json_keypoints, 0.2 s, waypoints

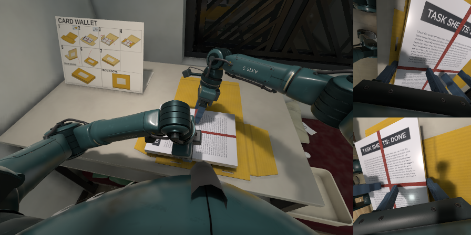R 502 -8 55, -26 21 -94, 96 2 -27, 75. L 358 7 52, 26 -18 -95, 96 0 27, 75. Base. Head 9 49. Camera 107 11 486, 64 10 -76, 15 -99 0
{"right": {"points": [533.4, -33.9, 168.3, 456.1, -9.0, 68.1, 547.5, -7.5, 42.8]}, "left": {"points": [326.6, 28.2, 165.5, 404.2, 7.2, 64.5, 312.5, 6.8, 39.0]}, "base": [0.0, 0.0, 0.000], "head": [0.149, 0.862]}

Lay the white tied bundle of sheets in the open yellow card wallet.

{"right": {"points": [527.9, -31.2, 167.6, 449.3, -7.3, 69.4, 534.6, -4.5, 42.5]}, "left": {"points": [332.1, 29.5, 168.1, 411.5, 9.8, 69.4, 325.7, 7.5, 42.0]}, "base": [-0.4, -4.4, -0.004]}
